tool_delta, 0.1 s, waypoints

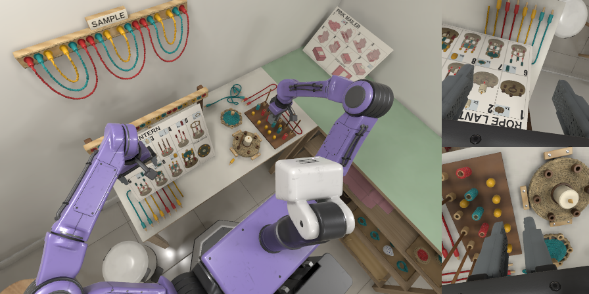R 326 903 605, -1 100 0, -82 -1 -58, 22. L -194 730 268, 0 100 0, -78 0 -63, 94. Base. Camera 1096, 8 89 44, 100 -9 0

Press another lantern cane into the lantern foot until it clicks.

R511417510501500500500 L500500500
